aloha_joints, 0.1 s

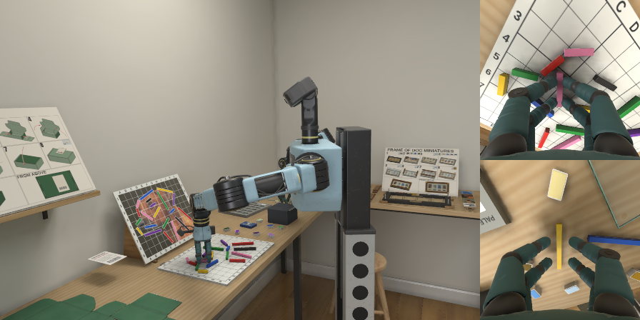R joints 72 128 -106 91 -78 60 -80, 107 -668 32, 0 1 -100, -79 -61 0, 25, tips 19 -21 131, 19 21 131, -19 21 130, -19 -20 131. L joints 85 30 -104 95 -96 74 -8, 462 92 23, 0 0 -100, 27 -96 0, 5, tips 19 10 131, 19 -11 131, -19 -11 131, -19 10 130. Torso joints 653. Base. Camera 211 1357 585, 8 -99 -15, -100 -7 -4
[1.475, 0.523, -1.813, 1.654, -1.679, 1.290, -0.145, 0.04, 0.019, 0.010, 0.131, 0.019, -0.011, 0.131, -0.019, -0.011, 0.131, -0.019, 0.010, 0.130, 1.259, 2.237, -1.849, 1.586, -1.355, 1.053, -1.394, 0.23, 0.019, -0.021, 0.131, 0.019, 0.021, 0.131, -0.019, 0.021, 0.130, -0.019, -0.020, 0.131, 0.653, 0.000, 0.000, 0.000]

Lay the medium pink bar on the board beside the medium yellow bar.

[1.473, 0.522, -1.813, 1.650, -1.678, 1.289, -0.148, 0.00, 0.019, 0.006, 0.130, 0.019, -0.006, 0.129, -0.019, -0.005, 0.129, -0.019, 0.005, 0.128, 1.260, 2.236, -1.866, 1.595, -1.360, 1.036, -1.387, 0.17, 0.019, -0.017, 0.131, 0.019, 0.016, 0.131, -0.019, 0.018, 0.130, -0.019, -0.016, 0.131, 0.652, 0.000, 0.000, 0.000]
